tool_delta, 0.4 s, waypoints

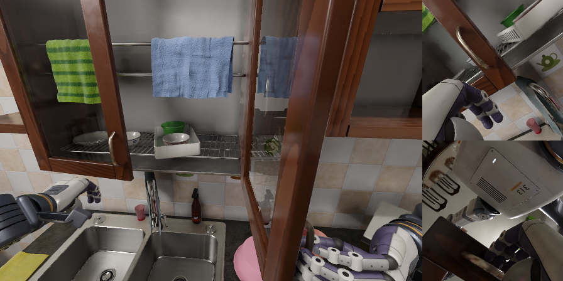R 133 253 199, -93 0 37, -37 0 -93, 30, tips 15 24 124, 21 70 126, 4 68 126, -12 69 121, -28 71 109. L -308 330 397, -3 87 48, 4 49 -87, 25, tips 15 -26 125, 24 -65 126, 6 -66 126, -10 -41 66, -21 -39 59. Base. Head 6 21. Camera 1636, 0 35 94, 100 0 0

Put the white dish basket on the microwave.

R500500497500500500499t500501500i500499500m500500500r500500500l500500500 L556483505498495491494t500497500i500502500m500502500r500500500l500500500 B500500500 E499499
